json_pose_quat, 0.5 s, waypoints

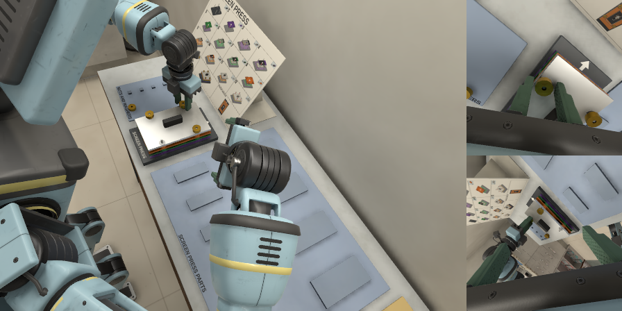R 459 -225 1100, 20 66 -73, -60 -50 -62, 110. L 528 80 923, 1 0 -100, 29 -96 0, 32. Base. Camera 219 -501 1631, 39 39 -83, 81 -58 10
{"right": {"position": [0.459, -0.225, 1.100], "rotation": [0.368, -0.867, 0.336, 0.029], "gripper": 0.110}, "left": {"position": [0.528, 0.080, 0.923], "rotation": [0.002, 0.989, 0.148, 0.003], "gripper": 0.032}, "base": [0.000, 0.000, 0.000]}

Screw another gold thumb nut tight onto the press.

{"right": {"position": [0.459, -0.225, 1.101]}, "left": {"position": [0.528, 0.081, 0.924], "rotation": [0.004, 0.793, 0.609, 0.002]}}
